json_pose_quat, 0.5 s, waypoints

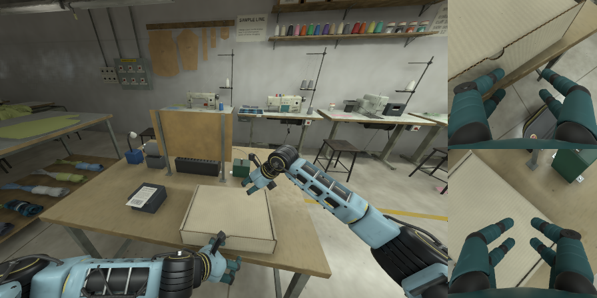R 611 -80 157, 39 31 -87, 63 -78 0, 24, tips 18 -20 131, 19 20 131, -19 20 131, -19 -20 131. L 405 8 44, 54 -46 -71, -65 -76 0, 54, tips 19 36 131, 19 -34 131, -19 -36 131, -19 36 131. Base. Camera 144 5 581, 88 5 -48, 5 -100 0
{"right": {"position": [0.611, -0.080, 0.157], "rotation": [0.085, -0.910, -0.323, -0.244], "gripper": 0.024, "thumb": [0.018, -0.020, 0.131], "index": [0.019, 0.020, 0.131], "middle": [-0.019, 0.020, 0.131], "ring": [-0.019, -0.020, 0.131]}, "left": {"position": [0.405, 0.008, 0.044], "rotation": [0.131, 0.868, -0.320, 0.357], "gripper": 0.054, "thumb": [0.019, 0.036, 0.131], "index": [0.019, -0.034, 0.131], "middle": [-0.019, -0.036, 0.131], "ring": [-0.019, 0.036, 0.131]}, "base": [0.000, 0.000, 0.000]}

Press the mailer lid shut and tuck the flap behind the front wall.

{"right": {"position": [0.612, -0.081, 0.157], "middle": [-0.019, 0.021, 0.132]}, "left": {"position": [0.410, 0.036, 0.056], "rotation": [0.131, 0.868, -0.319, 0.357], "gripper": 0.057, "index": [0.019, -0.038, 0.131], "middle": [-0.019, -0.037, 0.132]}}
